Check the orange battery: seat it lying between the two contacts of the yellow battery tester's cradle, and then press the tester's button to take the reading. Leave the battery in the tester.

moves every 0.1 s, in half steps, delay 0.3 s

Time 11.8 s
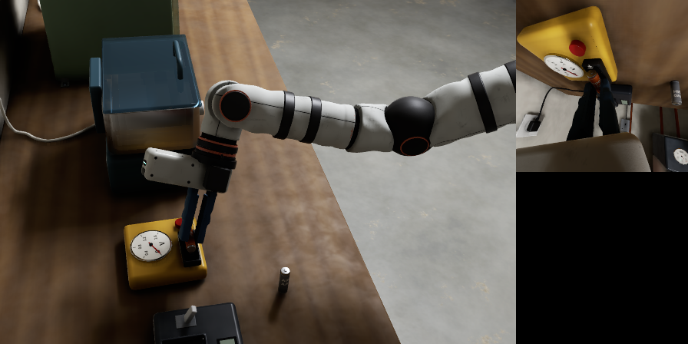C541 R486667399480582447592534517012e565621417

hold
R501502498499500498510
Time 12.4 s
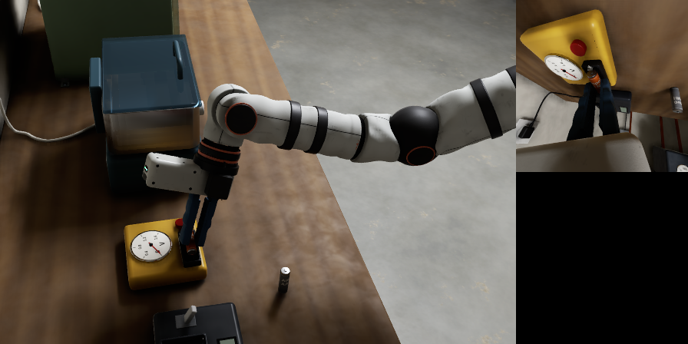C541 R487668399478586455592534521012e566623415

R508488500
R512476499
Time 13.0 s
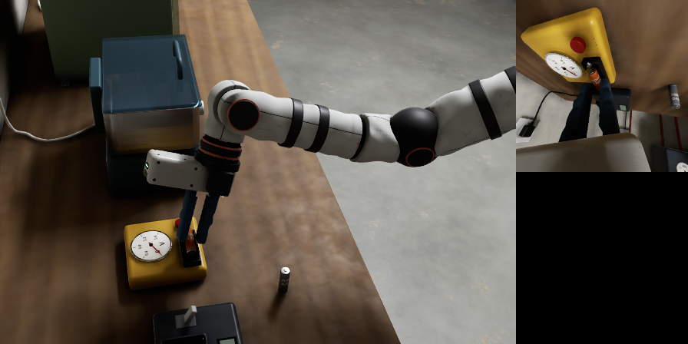C541 R487666399478586455592534521019e567624416

hold
R502498501501500502490
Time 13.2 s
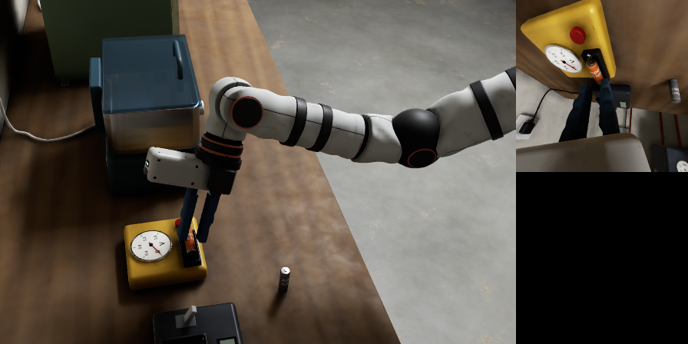C541 R488664397478586455592534521019e567624414

hold
hold
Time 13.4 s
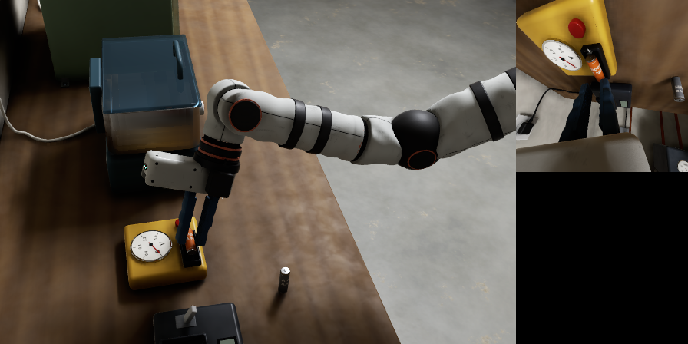C541 R487664396478586455592534521019e567624414

hold
hold
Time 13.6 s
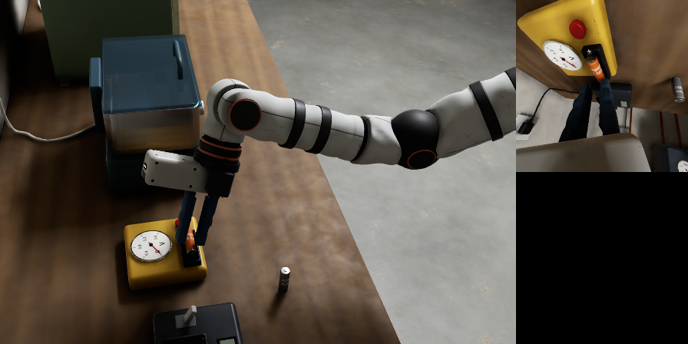C541 R487664396478586455592534521017e567624414

R503506497
R504514499
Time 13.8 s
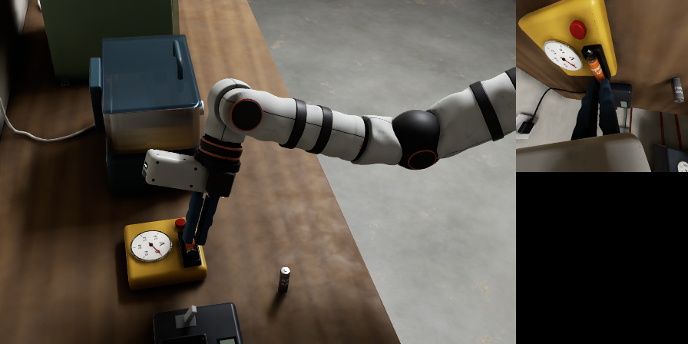C541 R487664396478586455592534521008e567624414

R502520499
R502518499
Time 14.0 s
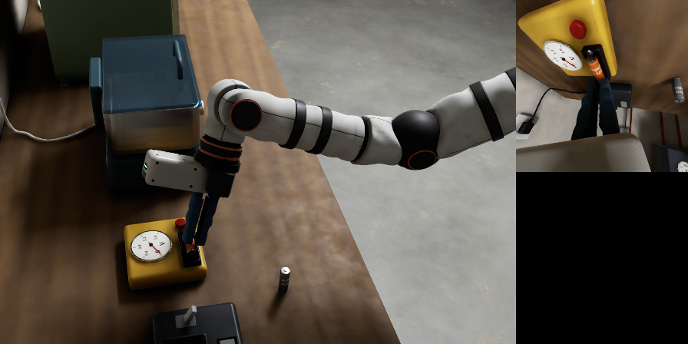C541 R487664396478586455592534521008e567624414

R502510499
hold
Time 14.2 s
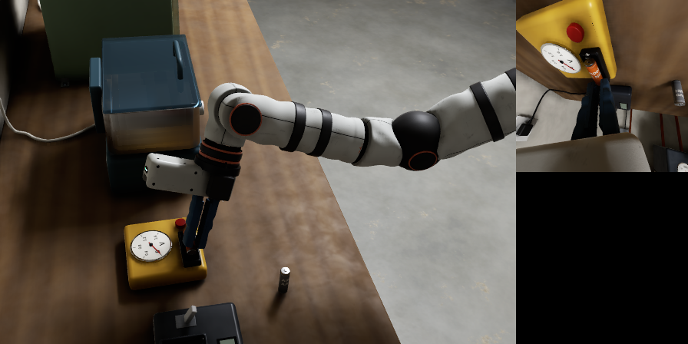C541 R487667396478586455592534521008e567624414

hold
R502486499501514496500
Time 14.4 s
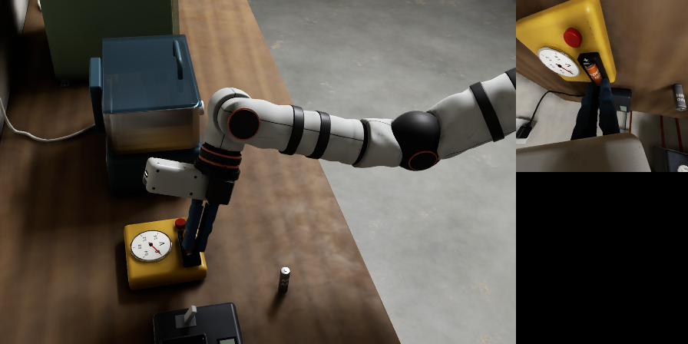C541 R487668396478586455592535521008e567624414

R499470502502528493495
R485472521505534495492
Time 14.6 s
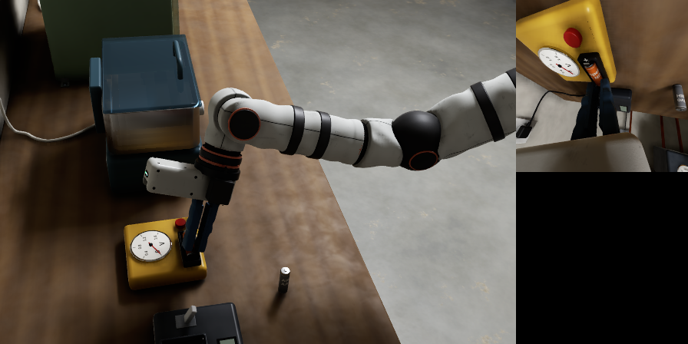C541 R487668396478586455591535521008e567624414

R475484543505534495500
R466496557505534495500
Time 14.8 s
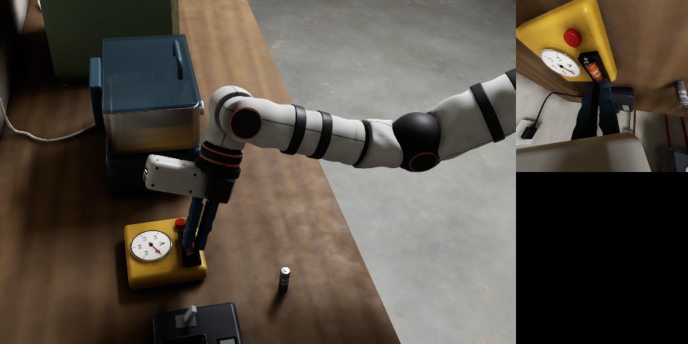C541 R487667397477587456593533517008e568625413

R465506560505534495500
R475514543505534496500
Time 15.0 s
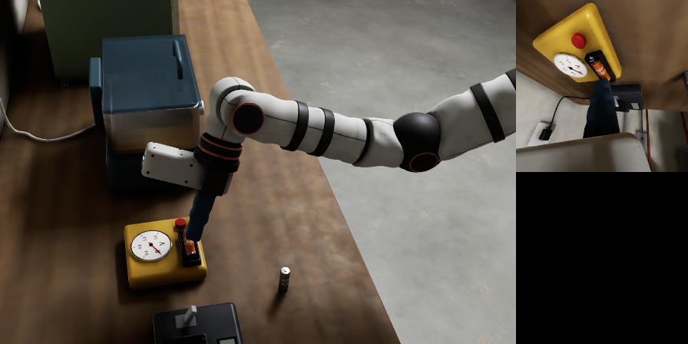C541 R485664400473588462595530502000e567625413

R485518521505532496500
R493518506504520499500
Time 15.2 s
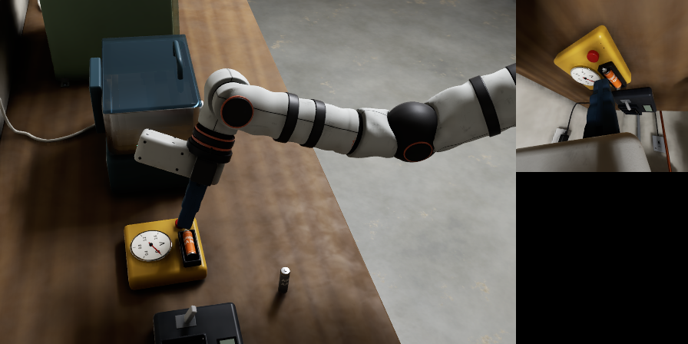C541 R481664407470589466595528490000e565621414

R500518500
R502516499
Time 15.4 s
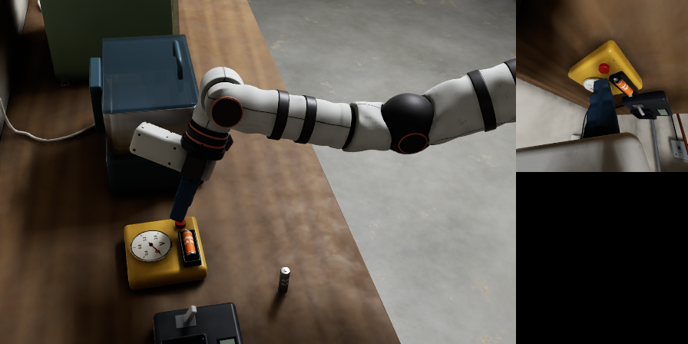C541 R478666411468590472594526478000e563618415

R502512499500500500500
R502506499
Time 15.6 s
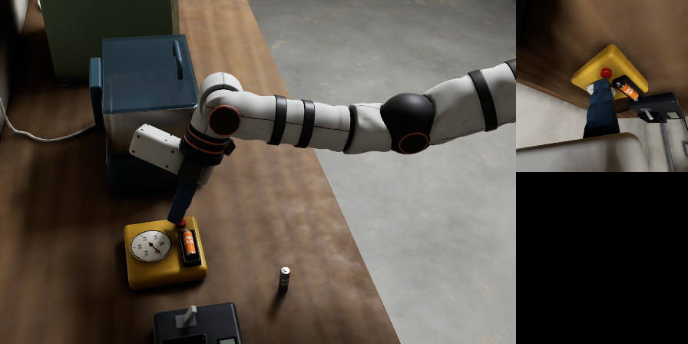C541 R477668411467591474593526473000e562617414

hold
hold
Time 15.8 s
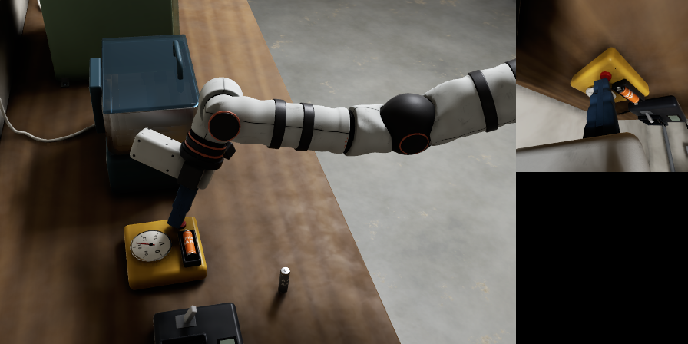C541 R477670411467591474593526473000e562617413

R504484499
R506462498500500500540
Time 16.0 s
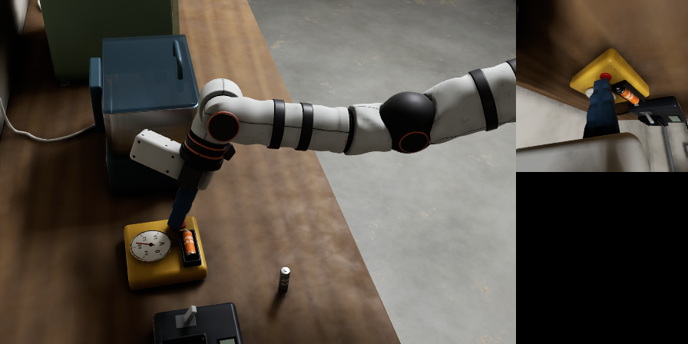C541 R477670411467591474593526473000e562616413

R519436495500500500540
R535416492500500500540
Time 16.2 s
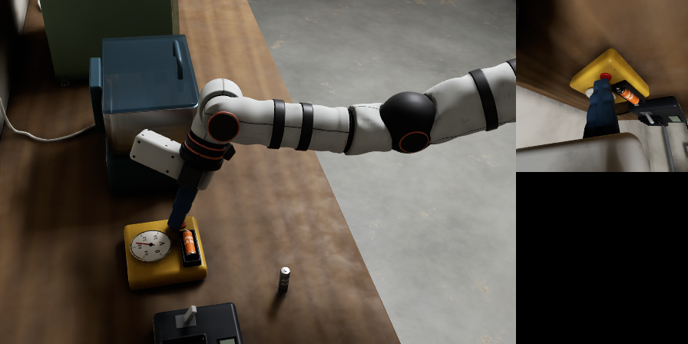C541 R477670411467591474593526473000e562616413

R539420491500500500540
R533438491499500498540
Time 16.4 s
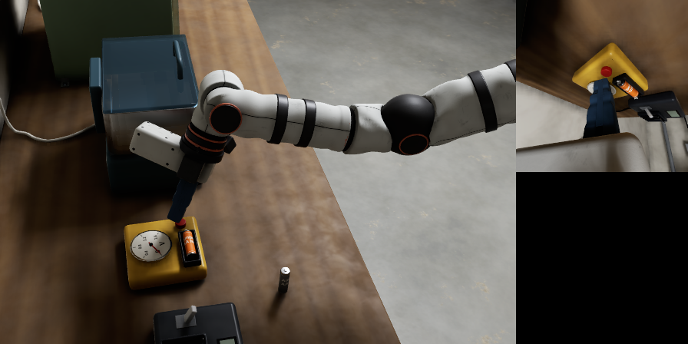C541 R478665411467591474593526473000e563617414

R519466493499498498540
R505490496499498498534
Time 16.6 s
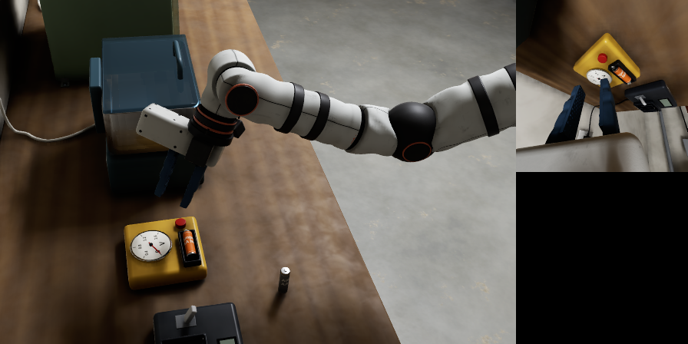C541 R482655411466591475592527472045e565621415

R501498498
hold
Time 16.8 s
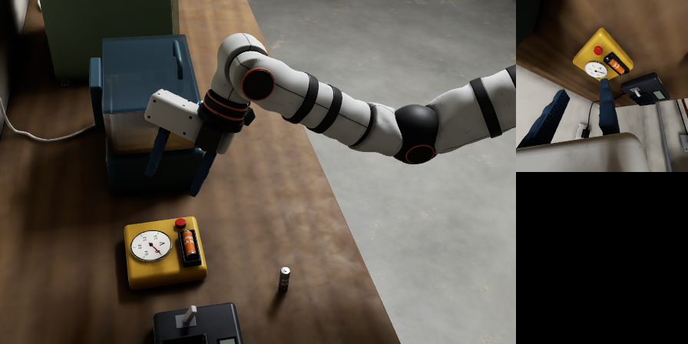C541 R484650410466591475592527472075e566623415

hold
hold
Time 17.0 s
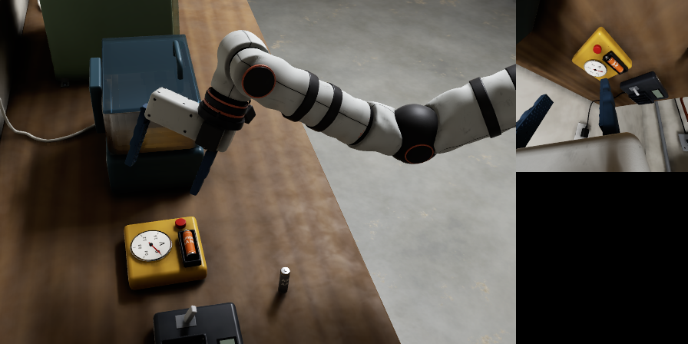C541 R484650410467591474593526473096e566623416

R506498498
R506498498
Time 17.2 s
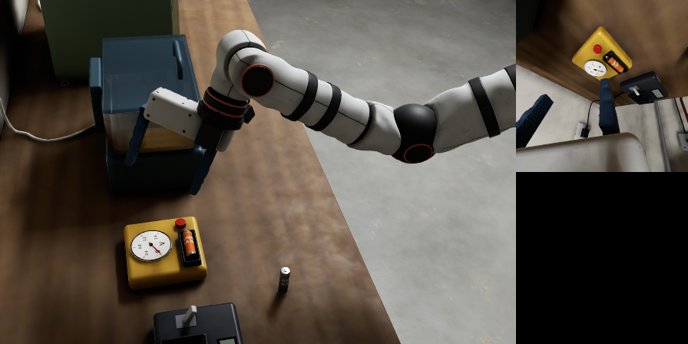C541 R484649410467591474593526473096e566623415

hold
R504498499
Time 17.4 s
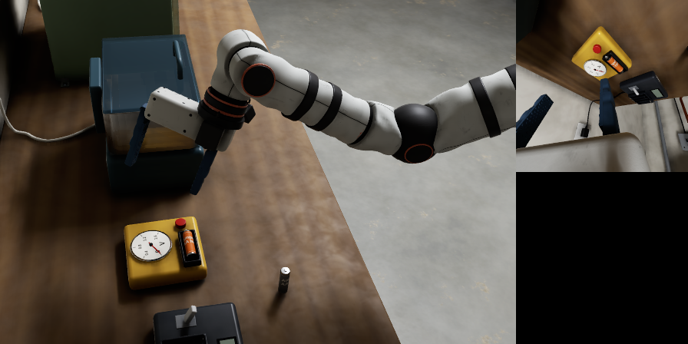C541 R485649409467591474593526473096e566623415

hold
hold
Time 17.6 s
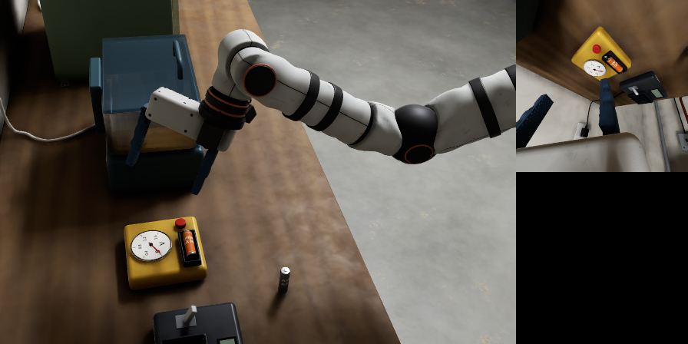C541 R485649409467591474593526473096e566623416

hold
hold
